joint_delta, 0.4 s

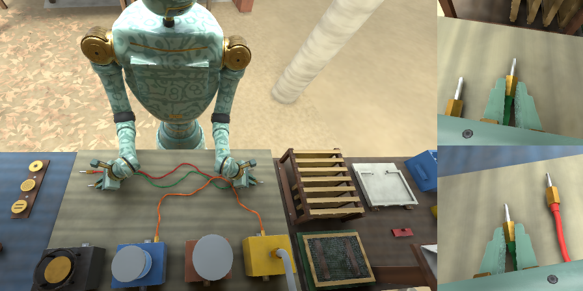R joints 18 -1 -14 100 9 -142 -44, 438 -308 821, 8 -71 -70, -99 -11 0, 13. L joints 18 -5 -3 99 -8 -126 -63, 446 348 822, 7 72 -69, 99 -11 -2, 13. Torso joints 320. Base. Camera 764 70 1690, -50 13 -86, 7 99 11

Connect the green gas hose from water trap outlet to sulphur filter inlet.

R524515443557535492407487 L511512442563542492395487 B500500500
